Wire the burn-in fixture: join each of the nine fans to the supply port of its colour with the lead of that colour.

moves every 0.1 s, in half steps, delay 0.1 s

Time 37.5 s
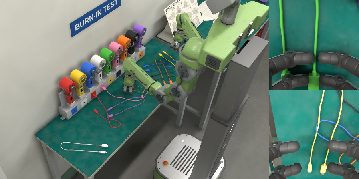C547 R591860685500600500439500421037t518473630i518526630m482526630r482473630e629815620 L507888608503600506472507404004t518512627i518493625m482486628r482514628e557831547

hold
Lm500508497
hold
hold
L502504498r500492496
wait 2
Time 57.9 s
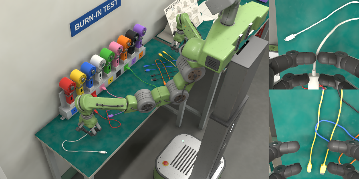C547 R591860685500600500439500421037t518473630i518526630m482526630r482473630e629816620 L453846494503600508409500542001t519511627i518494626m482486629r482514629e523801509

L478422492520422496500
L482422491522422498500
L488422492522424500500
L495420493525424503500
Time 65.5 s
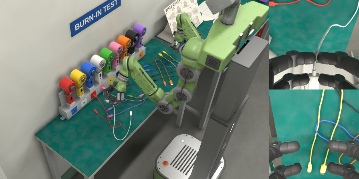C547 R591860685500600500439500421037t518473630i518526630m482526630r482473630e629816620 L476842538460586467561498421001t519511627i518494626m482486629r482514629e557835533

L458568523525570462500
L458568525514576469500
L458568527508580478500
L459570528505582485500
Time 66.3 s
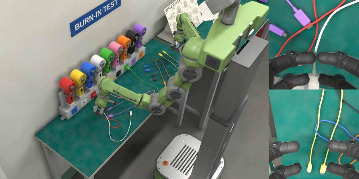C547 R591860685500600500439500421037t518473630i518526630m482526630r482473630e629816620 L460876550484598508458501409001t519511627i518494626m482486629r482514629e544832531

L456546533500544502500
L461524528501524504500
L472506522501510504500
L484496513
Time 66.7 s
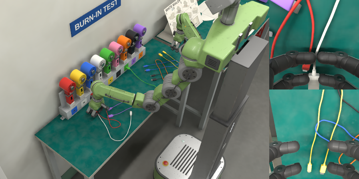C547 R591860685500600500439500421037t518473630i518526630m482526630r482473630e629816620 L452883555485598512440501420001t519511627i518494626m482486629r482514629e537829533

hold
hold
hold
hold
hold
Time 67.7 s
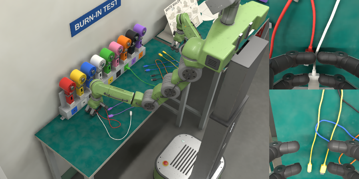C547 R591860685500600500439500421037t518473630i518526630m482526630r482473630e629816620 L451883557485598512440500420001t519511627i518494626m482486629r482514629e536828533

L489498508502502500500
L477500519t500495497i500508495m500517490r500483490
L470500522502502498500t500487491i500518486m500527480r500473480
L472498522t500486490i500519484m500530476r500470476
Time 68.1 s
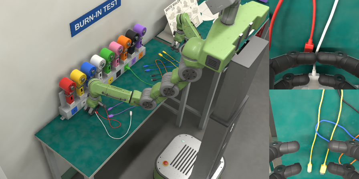C547 R591860685500600500439500421037t518473630i518526630m482526630r482473630e629816620 L447883560486598513439502421000t519509625i518497625m482486629r482514629e531825535

L479496516t500491494i500514489m500526481r500473481
L488498511t499495497i500510493m500522486r500478486
L493496507500500502500t499498500i500505497m500517491r500483491
L495496505t499503502i500499500m500511495r500488494
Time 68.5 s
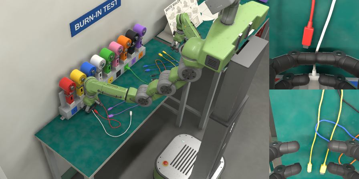C547 R591860685500600500439500421037t518473630i518526630m482526630r482473630e629816620 L444883563486598513439502421000t519508625i518496625m482486629r482514629e528822536

L496494503t500507503i500493503m500505498r500494498
L496492503t500509504i500489504m500501500r500499500
L496490503t500503501i500496502m500506497r500493497
L496488503t500490495i500512492m500519488r500480488
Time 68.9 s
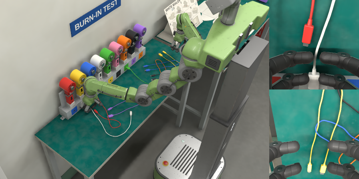C547 R591860685500600500439500421037t518473630i518526630m482526630r482473630e629816620 L443882563486598513439502421012t518516629i518489628m482486630r482515630e527822536

L497492505t500480487i500526480m500529477r500470477
L493494505i500523481m500530476r500470475
L491494508500500502500t500483489i500523483m500533474r500467473
L489496508t501483490i500523484r500467474
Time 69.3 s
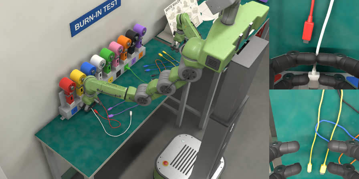C547 R591860685500600500439500421037t518473630i518526630m482526630r482473630e629816620 L442882564486598513439502421000t518510626i518495624m482486629r482514629e526821537

L488496511503500504500
L486496511
L486496511t500483487i500524480m500534473r500466473
L484496511500502502500t500482487r500465473
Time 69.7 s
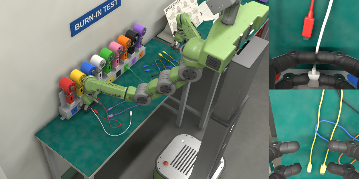C547 R592860684500600500439500421037t518473630i518526630m482526630r482473630e629816620 L442882564485598514439502421000t519509628i518496626m482486630r482514630e526820537

L480496514501502504500
L477496517t500482486i500525479
L480498514500500502500m500535472r500465472
hold
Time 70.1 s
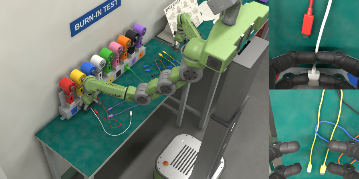C547 R592859684500600500439500421037t518473630i518526630m482526630r482473630e628816620 L441882565483597515439502421000t519509628i518496626m482486630r482514630e525820537

Lt499482487
hold
L484496513i500524480m500535473
L488496511t499490491i500515487m500526482r500474482
L493496505t500506498i500495498m500506495r500495495
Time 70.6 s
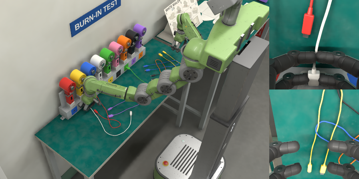C547 R592859684500600500439500421037t518473630i518526630m482526630r482473630e628816620 L441882565483597515439502421000t519508629i518496628m482486630r482514630e526821537

L496496503t500517501i500479502m500489500r500511500
L500494502t500519503i500476504m500486501r500514501
Li500475504m500484502r500515502
L507494497t500505501i500490501m500492501r500508501
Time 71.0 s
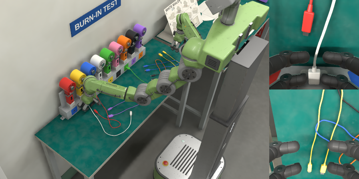C547 R591860685500600500438500421037t518473630i518526630m482526630r482473630e629816620 L440881566483597515439502421032t518525630i518477630m482477630r482523630e526821537

Li500498500m500498500r500502500
L505494495m500501500r500499500
L506488497i500502500
L509480494
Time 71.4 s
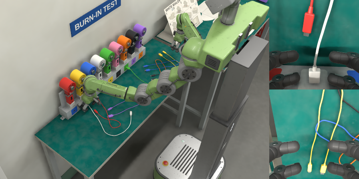C547 R591860685500600500439500421037t518473630i518526630m482526630r482473630e629816620 L441881565483597515439501421040t518527631i518472631m482472631r482528631e527821537

L521468484i500501500
L539458470
L568458454500498498500
L591464445500494498500
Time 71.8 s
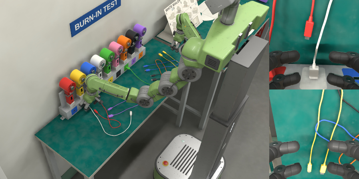C547 R591860685500600500439500421037t518473630i518526630m482526630r482473630e629816620 L445875562483597515439501421039t518527631i518473631m482473631r482527631e531825535

L608476471497488496500
L616486508497480494500
L611496548497476493500
L602502574496476491500
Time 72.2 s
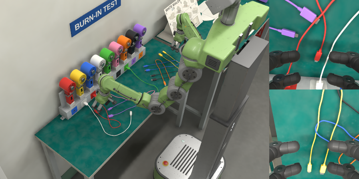C547 R591860684500600500439500421037t518473630i518526630m482526630r482473630e629816620 L469869557483598512448501415039t518527631i518473631m482473631r482527631e552835532

L597504587496474491500
L597504589496472491500
L597504587496470491500
L594504584498470490500
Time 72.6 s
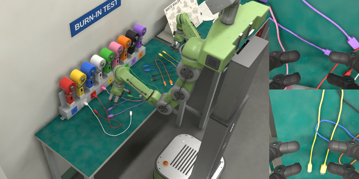C547 R591860685500600500439500421037t518473630i518526630m482526630r482473630e629816620 L487870572486599507463501407039t518527631i518473631m482473631r482527631e559836534

L594504585498468490500
L594506585500468490500
L595504587500470490500
L594504585500470490500
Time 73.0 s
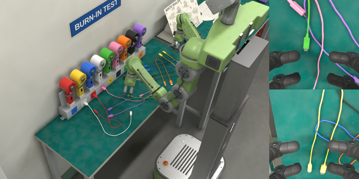C547 R591860685500600500439500421037t518473630i518526630m482526630r482473630e629816620 L509871592491600502488501401039t518527631i518473631m482473631r482527631e564836540

L594504585500470490500
L594504584500470492500
L596502585502472491500
L596504585502474491500
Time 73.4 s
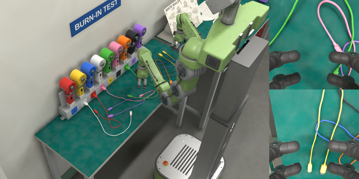C547 R591860685500600500439500421037t518473630i518526630m482526630r482473630e629816620 L529872611497600499510500401039t518527631i518473631m482473631r482527631e566835548

L594502585502476491500
L591502582502480491500
L577502569503484493500
L557502550503490495500
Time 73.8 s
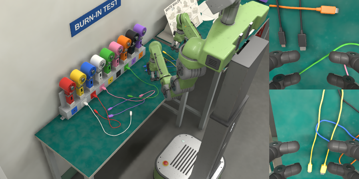C547 R591860685500600500439500421037t518473630i518526630m482526630r482473630e629816620 L547873626501600500525499403039t518527631i518473631m482473631r482527631e568833556

L532500526
L512498508
L502498500502500500500
hold
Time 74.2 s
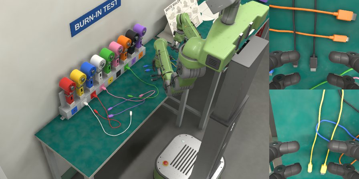C547 R591860685500600500439500421037t518473630i518526630m482526630r482473630e629816620 L555873634503600501530500404039t518527631i518473631m482473631r482527631e570831561

L499502496t500498500i500503500m500503500r500497500
L497520496505500503500t500495500i500505500m500505500r500495500
L497542496509500504500i500505500m500505500r500495500
L497552496511502504500
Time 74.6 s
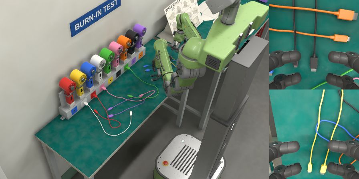C547 R591860685500600500439500421037t518473630i518526630m482526630r482473630e629816620 L555875634502600502530501404034t518525631i518475631m482475631r482525631e570832560

L497550496509502504500t500501499i500502499m500502499r500498499
L499542496t500498499i500506498m500506498r500494498
L500530498t500498500i500504500m500505500r500495500
L500520498t500496501i500503501
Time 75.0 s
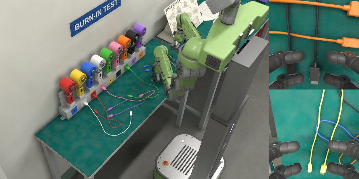C547 R591860685500600500439500421037t518473630i518526630m482526630r482473630e629816620 L554885634500600507529507404028t518523630i518479630m482479630r482521630e571834555

L500510498t500496500r500499501
Lt500498499i500503499m500502499r500497499
Lt500496498i500508497m500507497r500493497
Lt500494497i500512494m500511495r500488495
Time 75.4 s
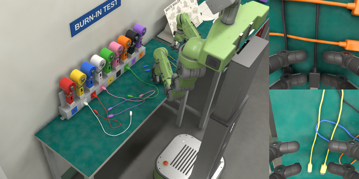C547 R591860685500600500439500421037t518473630i518526630m482526630r482473630e629816620 L554888634500600507529507404019t518518630i518483630m482483630r482517630e572835554

Lt500494497
Lt500495498i500507497m500510496r500490496
Li500503500
Lt500499500m500510496
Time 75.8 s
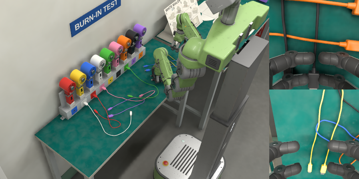C547 R591860685500600500439500421037t518473630i518526630m482526630r482473630e629816620 L554888634500600508529507404001t518512627i518494625m482486629r482514629e572835554

hold
hold
hold
L502504498
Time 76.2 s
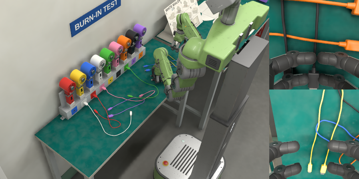C547 R591860685500600500439500421037t518473630i518526630m482526630r482473630e629816620 L554888634499600507528507404000t518511627i518495626m482486629r482514629e572835554

hold
hold
hold
L501496496
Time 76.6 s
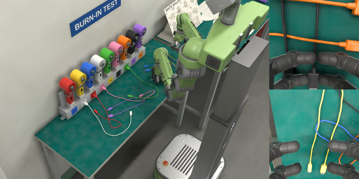C547 R591860685500600500439500421037t518473630i518526630m482526630r482473630e629816620 L554888634499600508529508404000t518511627i518495626m482486629r482514629e572835554

L501486496
L500466498
L500444500500502500500r500490495
L505420505495512505500
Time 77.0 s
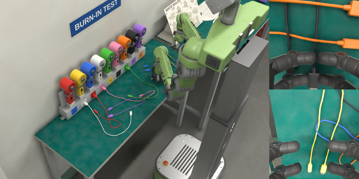C547 R591860685500600500439500421037t518473630i518526630m482526630r482473630e629816620 L554883634500600507528507404000t518511627i518495626m482486629r482514630e572834554

L509406513490524512500
L511416516490526512500
L511436514494524509500
L508446509496522509500
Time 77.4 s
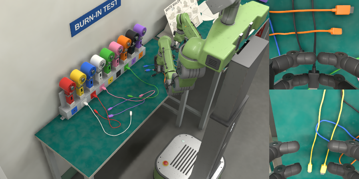C547 R591860685500600500439500421037t518473630i518526630m482526630r482473630e629816620 L556866636493600503513504401000t518511627i518495626m482486629r482514630e572831562

L505450507496522509500
L508444509496524511500
L511422514497536515500
L513402516499548516500
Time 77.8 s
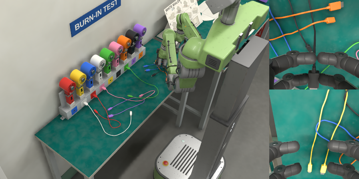C547 R591860685500600500439500421037t518473630i518526630m482526630r482473630e629816620 L557853639485599502491501400000t518511627i518495626m482486629r482514630e574822567

L514388518503558518500
L509384517506564519500
L502384512508566521500
L493386505512566520500
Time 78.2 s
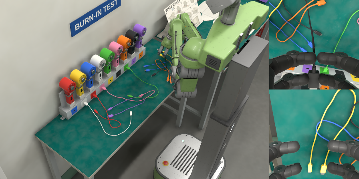C547 R592860685500600500439500421037t518473630i518526630m482526630r482473630e629816620 L559832643476596513453500412000t518511627i518495626m482486629r482514630e576812568

L485384499518562521500
L478382492523556522500
L471382485529546523500
L464382481534534526500
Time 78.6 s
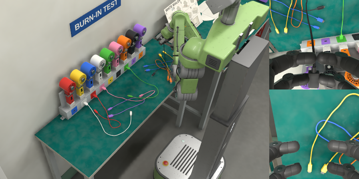C547 R591860685500600500439500421037t518473630i518526630m482526630r482473630e629816620 L554804643472587541418501443000t518511627i518495626m482486629r482514630e576806564

L464380481540522529500
L468380480546512528500
L472380483548508525500
L477378484545508524500
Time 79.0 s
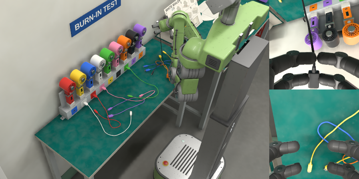C547 R591860685500600500439500421037t518473630i518526630m482526630r482473630e629816620 L547778640464562569411500454000t518511627i518495626m482486629r482514630e574808563

L481374487538510519500
L488372490529514515500
L493390493518514509500
L497414494509512504500
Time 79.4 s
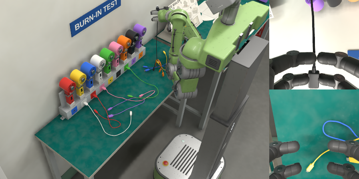C547 R591860685500600500439500421037t518473630i518526630m482526630r482473630e629816620 L544752639465542584408500462000t518511627i518495626m482486629r482514630e569801570

L499450494
hold
hold
hold
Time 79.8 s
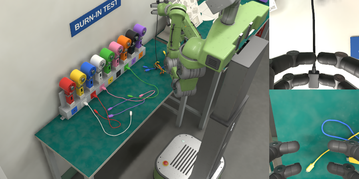C547 R591860685500600500439500421037t518473630i518526630m482526630r482473630e629816620 L543746639467540585407500464000t518511627i518495626m482486629r482514630e567796572

hold
L502498498
L502506498500502500500
L501532494498506498500
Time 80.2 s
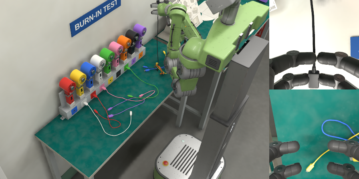C547 R591860685500600500439500421037t518473630i518526630m482526630r482473630e629816620 L544746639467540586407500464000t518511627i518495626m482486629r482514630e567796572

L502564487493508497500
L503598475487510494500
L507616462482508493500
L510620447480504494500
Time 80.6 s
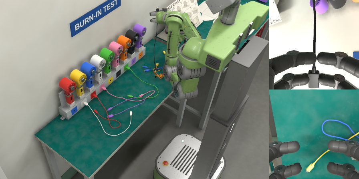C547 R591860685500600500439500421037t518473630i518526630m482526630r482473630e629816620 L544766635474548584404500471000t518511627i518495626m482486629r482514630e567809562

L514618436476502492500
L515614430472496491500
L513612430469488490500
L505612434467480486500
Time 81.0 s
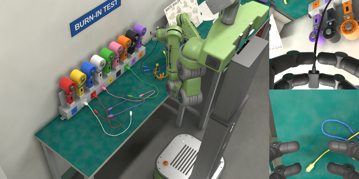C547 R591860685500600500439500421037t518473630i518526630m482526630r482473630e629816620 L547791621475564573405500468000t518511627i518495626m482486629r482514630e572820544

L494610438464472485500
L479608443462462483500
Re500502500 L466606450466456480500e514488455
L452608463472454481500
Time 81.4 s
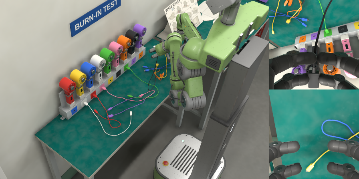C547 R591860685500600500439500421037t518473630i518526630m482526630r482473630e628816620 L543814608470583547417501445000t518511627i518495626m482486629r482514630e576821532

L444608474476456482500
L437612490483462487500
L434612505490470490500
L435614521495482493500
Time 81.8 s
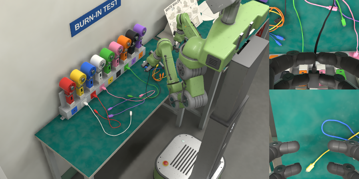C547 R591860685500600500439500421037t518473630i518526630m482526630r482473630e628816620 L531836605469591528433500425000t518511627i518495626m482486629r482514630e576825531

L439612534495490493500
L443612542492496491500
L441612544491498487500
L442610546491500485500
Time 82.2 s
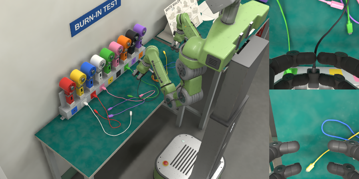C547 R591860685500600500439500421037t518473630i518526630m482526630r482473630e629816620 L519860612474594520439500421000t518511627i518495626m482486629r482514630e571832537

L444602546491500483500
L447580541491502487500
L454552536497502493500
L467524527
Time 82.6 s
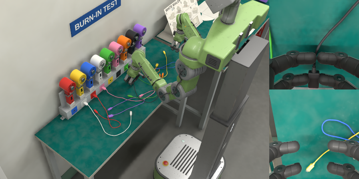C547 R591860685500600500439500421037t518473630i518526630m482526630r482473630e629816620 L507881621484598512439500420000t518511627i518495626m482486629r482514630e561830549

L477506519502500500500
hold
L496496503
hold
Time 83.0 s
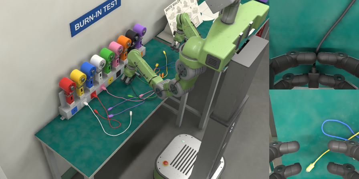C547 R591860685500600500439500421037t518473630i518526630m482526630r482473630e629816620 L503883624485598512439501420000t518511627i518495626m482486629r482514630e557828554

hold
L498498500
L487496509t500494497i500508495m500518490r500482489
L477494517502502500500t500487492i500517487m500527480r500472479
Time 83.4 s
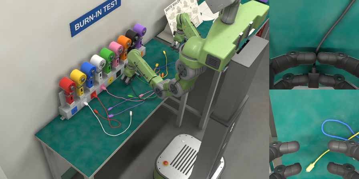C547 R591860685500600500439500421037t518473630i518526630m482526630r482473630e629816620 L502883625485598512439501420000t518510626i518496625m482486629r482514630e556828555

L470496522t500486490i500519484m500530476r500469475
L471498520t500491494i500515488m500527481r500473480
L479496516t500495497i500511492m500522486r500477485
L485498509t500499499i500505496m500517490r500482489
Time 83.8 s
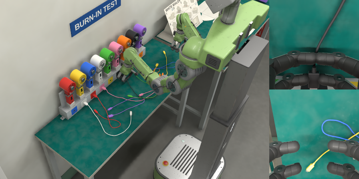C547 R591860685500600500439500421037t518473630i518526630m482526630r482473630e629816620 L496882630486598513439501421000t518508625i518496625m482486629r482514630e551824560

L491498506t500503501i500500499m500512494r500488493
L494496503t500507503i500493502m500506498r500494497
L496494503t500509504i500489504m500501500r500498499
L496492501t500503501i500496502m500507497r500492496
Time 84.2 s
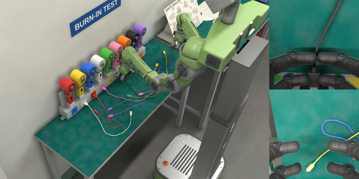C547 R591860685500600500439500421037t518473630i518526630m482526630r482473630e629816620 L495882631486598513439501421007t518514628i518491627m482486630r482515630e550823561

L496490501t500491495i500512492m500520488r500479487
L496490503t500481487i500525480m500530476r500470476
L494492503t500483488i500523481m500530475r500469474
L493492505t500483490i500523484m500533474r500466473
